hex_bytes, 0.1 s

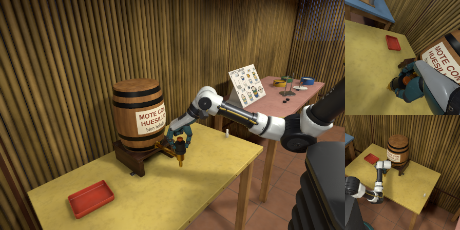R 10 434 694, 0 100 1, -100 0 7, 32, tips 16 23 124, 24 70 125, 6 70 126, -10 41 57, -22 41 52. Base. Camera 621, -2 40 92, 100 5 0

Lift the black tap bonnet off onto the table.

8008008007FC800706D217FE8147F4800800800800800800800800800800800800800800800
